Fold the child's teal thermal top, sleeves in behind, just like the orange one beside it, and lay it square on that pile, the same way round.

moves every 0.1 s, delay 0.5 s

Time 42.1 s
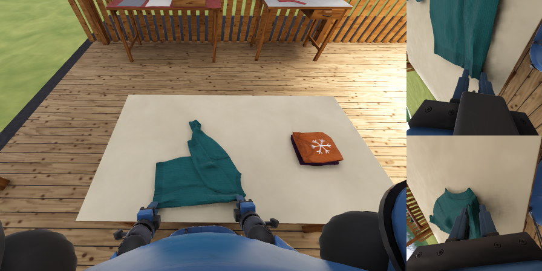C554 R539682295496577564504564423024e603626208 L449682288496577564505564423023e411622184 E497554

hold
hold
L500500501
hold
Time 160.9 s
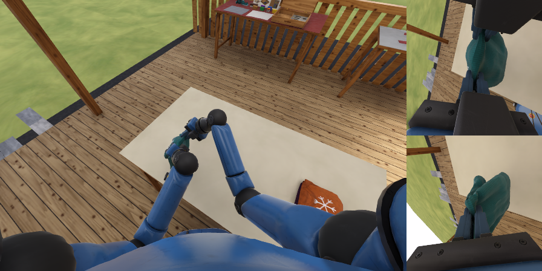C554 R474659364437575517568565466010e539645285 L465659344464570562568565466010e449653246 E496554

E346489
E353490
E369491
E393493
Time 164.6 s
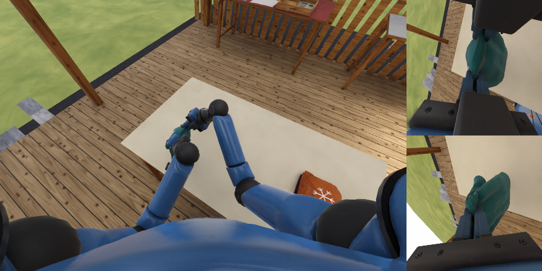C557 R478658365437575519567565464010e540644284 L467658346466570563567565464010e449652248 E497557

R501487499498500496500 L501487499499499496500
R501488499498500497500 L502488499498500497500
R501490499498500498500 L502489499498500498500
R501492500499499498500 L501492500499500498500
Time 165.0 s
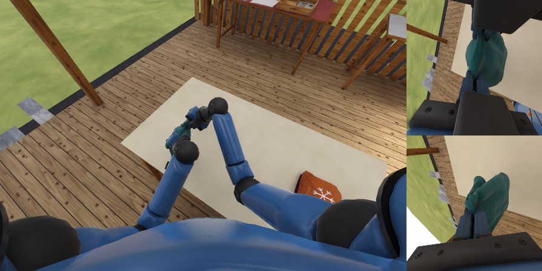C557 R478656365439577519569563464010e540643286 L468656346467572562568563463010e450652250 E497557

R501494500 L500495500
R501497500500500499500 L500497499500500499500
hold
R500499499
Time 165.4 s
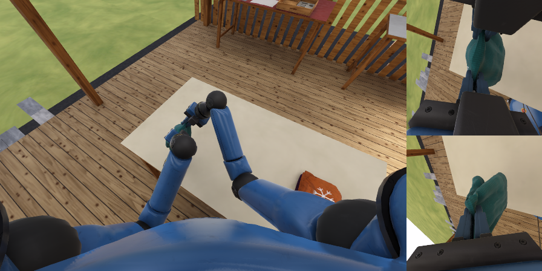C557 R479651365443581516572558462010e538641289 L468651345471575560572558462010e452651253 E497557

hold
hold
hold
hold
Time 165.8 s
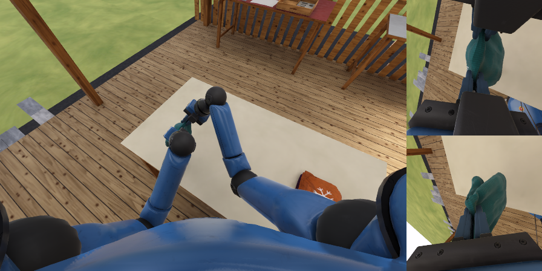C557 R479648365445582515573556462010e537640291 L469648345472576559573557461010e453651255 E497557

hold
B499499500
B496497500
B493494500
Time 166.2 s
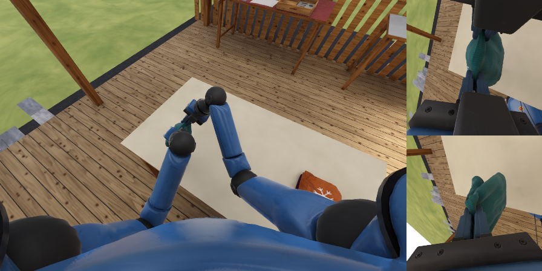C557 R479648364445582515573556462010e537640291 L469648345472576559573557461010e453651255 E497557

B489491500
B486489501
B484487501
B482484500
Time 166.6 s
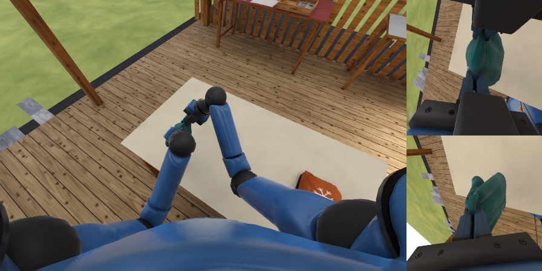C557 R479648364445582515573556462010e537640291 L469648345472576559573557461010e453651255 E497557

B479482500
B476480501
B473478501
B471476501
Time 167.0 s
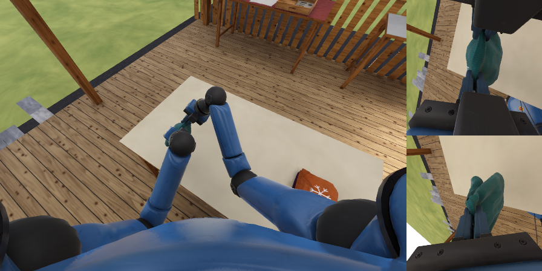C557 R479648364445582515573556462010e537640290 L469649345472576559573556461010e453651254 E497557

B469474501
B467472501
B465470501
B464469501
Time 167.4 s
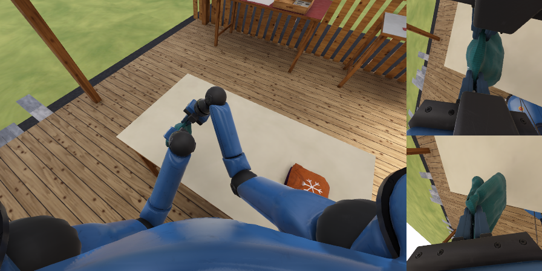C557 R479648364445582515573556462010e537640290 L469649345472576559573556461010e453651254 E497557

B462468501
B460467501
B459465501
B458464501
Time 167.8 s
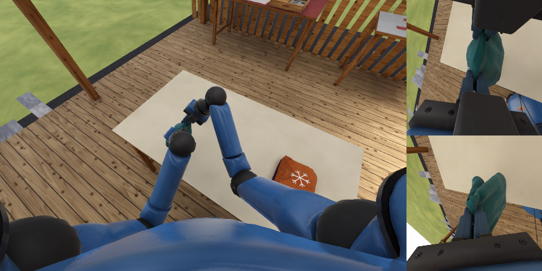C557 R479648364445582515573556462010e537640291 L469648345472576559573556461010e453651255 E497557

B457464501
B456463501
B456462501
B455462501
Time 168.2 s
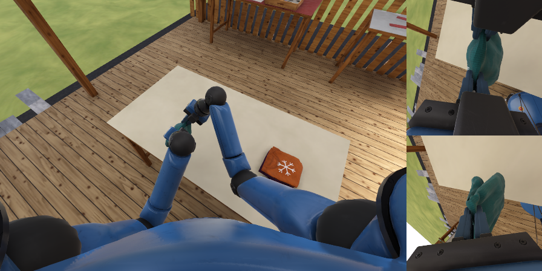C557 R479648364445582515573556462010e537640291 L469648345472576559573556461010e453651254 E497557

B455462501
B455462501
B456462502
B456463502
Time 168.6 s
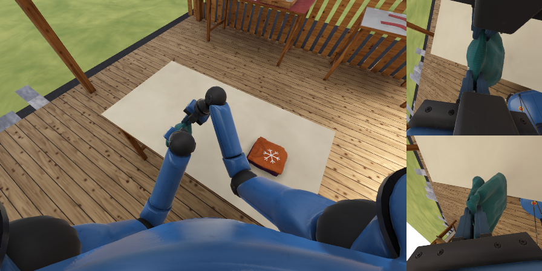C557 R479648364445582516573556462010e537640291 L469648345472576559573557461010e452651255 E497557

B456464501
B457465501
B459465501
B460465501
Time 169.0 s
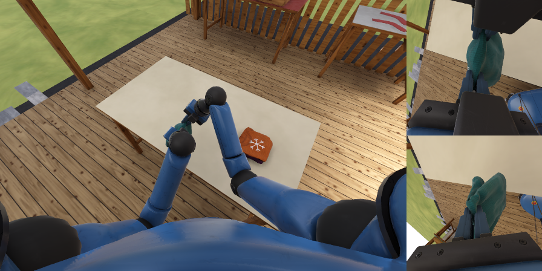C557 R479648364445582516573556462010e537640291 L469648345472576559573557461010e453651255 E497557

B461467501
B462469501
B464470501
B466471501
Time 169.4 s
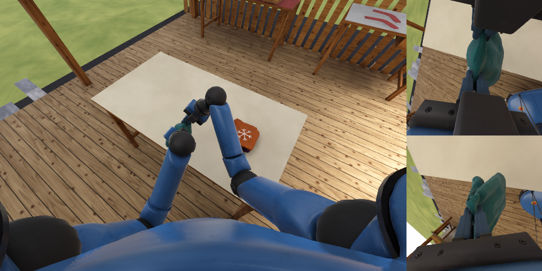C557 R479648364445582516573556462010e536640291 L468648345472576559573557461010e452651255 E497557

B468473501
B471475501
B473477500
B475479500
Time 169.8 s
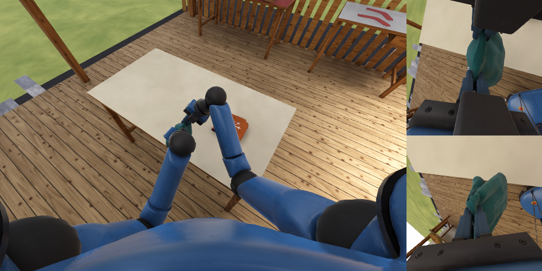C557 R479648364445582516573557462010e536640291 L468648345472576559573557461010e452651255 E497557

B478481501
B481483501
B483486500
B485489500
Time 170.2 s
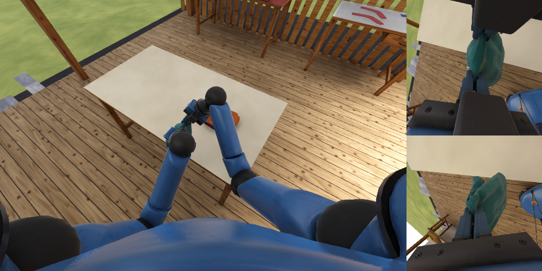C557 R479648365445582516573557462010e536640292 L468648345472576559573557461010e452651255 E497557

B488491501
B492493501
B495495500
B497497500
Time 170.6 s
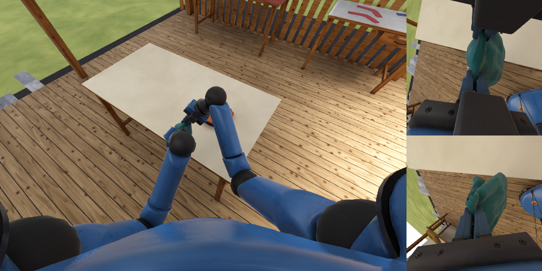C557 R479648365445582516573557462010e536640291 L468648345472576559573557461010e452651255 E497557

B501495502
B505486508
B510474516
B514462523
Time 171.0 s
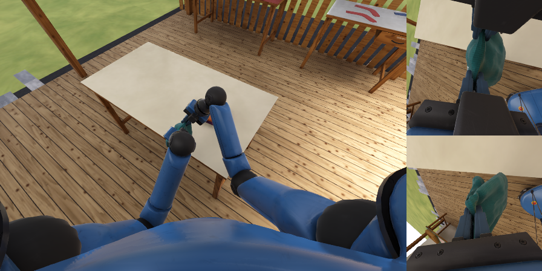C557 R479648365445582516573557462010e536640292 L468648345472576559573557461010e452651255 E497557

B517453527
B519447531
B521444534
B521444535
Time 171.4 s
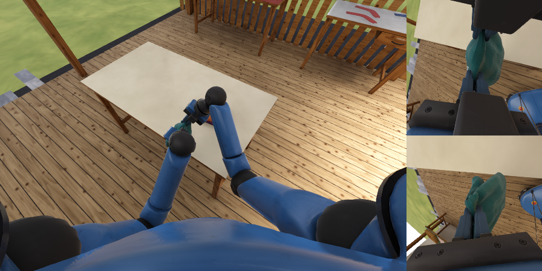C557 R479648365445582516573556462010e538640292 L469648345473576559573556461010e454651255 E497557

B520447533
B519452530
B516459525
B511468519
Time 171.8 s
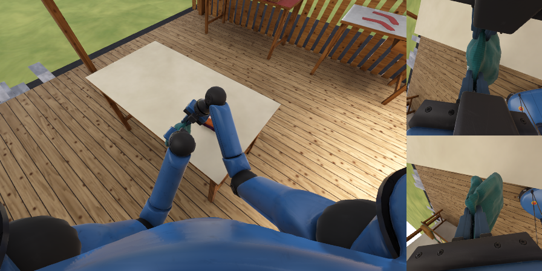C557 R479648365445582516573556462010e537640291 L468648345472576559573557461010e452651255 E497557

B507479513
B503491506
hold
hold
